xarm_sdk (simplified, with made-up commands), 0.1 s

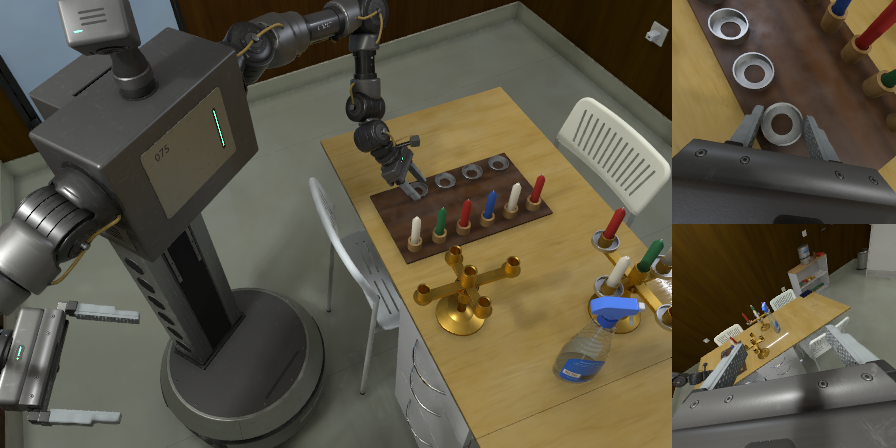R 391 -398 579, 80 52 -30, 49 -86 -16, 110. L 391 490 27, 63 14 -77, 21 -98 0, 56. Camera 792 -488 1195, -36 51 -78, 86 51 -6
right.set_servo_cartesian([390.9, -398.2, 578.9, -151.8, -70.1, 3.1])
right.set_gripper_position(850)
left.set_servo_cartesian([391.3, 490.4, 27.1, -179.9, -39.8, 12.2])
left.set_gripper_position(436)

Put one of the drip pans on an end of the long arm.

right.set_servo_cartesian([391.0, -398.4, 578.8, -151.8, -70.1, 3.0])
left.set_servo_cartesian([395.0, 490.3, 49.4, -180.0, -39.8, 12.2])
left.set_gripper_position(359)
